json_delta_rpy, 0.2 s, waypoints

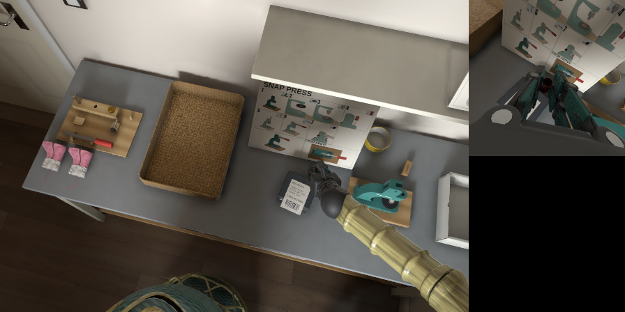R 695 -202 211, 60 29 -74, 42 -91 -1, 18. Base. Camera 224 -91 1370, 33 13 -94, 39 -92 1

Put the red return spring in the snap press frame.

{"arm": {"position": {"x": 0.2, "y": 0.5, "z": -0.1}, "rotation": {"roll": -0.2, "pitch": 0.1, "yaw": -0.2}, "grip": 0.09}, "base": {"forward": 0.0, "left": 0.0, "turn_left": -5.5}}
